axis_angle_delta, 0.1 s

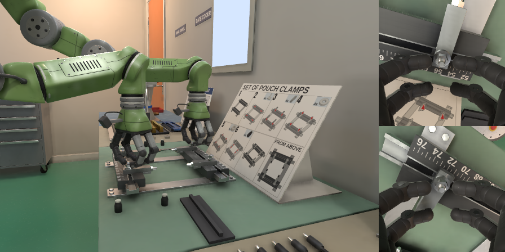R 400 -72 55, 0 -1 -100, -53 85 0, 21, tips 19 -18 131, 18 19 131, -18 18 130, -18 -18 131. L 632 80 54, 0 0 -100, -24 97 0, 22, tips 18 19 130, 18 -19 131, -18 -18 130, -18 18 131. Base. Camera 323 -712 273, 33 93 -18, 94 -33 1

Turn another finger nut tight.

right position: -0.3 0.5 0.0; rotation: 0.00 0.00 1.00 17.9; gripper: 2.2; thumb: 0.0 -0.1 0.0; index: 0.0 0.0 0.0; middle: 0.0 0.0 0.0; ring: 0.0 0.0 0.0
left position: -0.3 0.5 -0.1; rotation: 0.03 0.00 1.00 19.6; gripper: 2.1; thumb: 0.0 0.0 0.0; index: 0.0 -0.1 0.0; middle: 0.0 0.0 0.0; ring: 0.0 0.0 0.0
